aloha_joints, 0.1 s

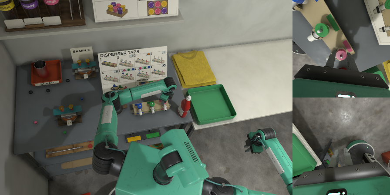R joints 68 85 -75 116 -94 85 -77, 451 -479 167, 0 1 -100, -95 -30 0, 17. L joints 66 19 -74 76 -114 92 132, 662 67 74, 1 0 -100, 98 -22 1, 33. Torso joints 726. Base. Camera -205 86 1453, 53 6 -85, 28 -96 10
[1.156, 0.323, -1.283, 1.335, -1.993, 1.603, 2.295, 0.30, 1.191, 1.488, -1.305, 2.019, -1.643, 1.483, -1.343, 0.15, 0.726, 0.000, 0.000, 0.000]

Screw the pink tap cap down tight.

[1.182, 0.331, -1.329, 1.335, -1.956, 1.574, 1.884, 0.26, 1.192, 1.488, -1.305, 2.018, -1.643, 1.483, -1.343, 0.15, 0.726, 0.000, 0.000, 0.000]
